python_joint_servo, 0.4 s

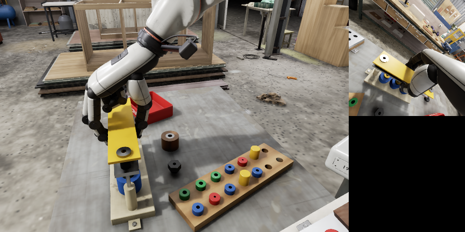R joints 33 25 88 5 36 -31, 678 -348 988, 1 -2 -100, 93 -35 1, 38, tips 21 36 176, 34 95 178, 9 95 178, -15 61 79, -31 59 73. Torso joints 477. Base. Camera 815 68 1284, -48 -71 -52, -83 56 -1
arm.servo_j([0.580, 0.432, 1.538, 0.080, 0.621, -0.546])
arm.gripper.move(0.038)
arm.move_thumb(0.021, 0.036, 0.176)
arm.move_index(0.034, 0.095, 0.178)
arm.move_middle(0.009, 0.095, 0.178)
arm.move_ring(-0.015, 0.061, 0.079)
arm.move_little(-0.031, 0.059, 0.073)
torso.move(0.477)
base.move(0.000, 0.000, 0.000)

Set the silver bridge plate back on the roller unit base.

arm.servo_j([0.579, 0.438, 1.551, 0.094, 0.599, -0.549])
arm.gripper.move(0.023)
arm.move_thumb(0.023, 0.066, 0.167)
arm.move_index(0.032, 0.080, 0.174)
arm.move_middle(0.008, 0.080, 0.173)
arm.move_little(-0.030, 0.059, 0.073)
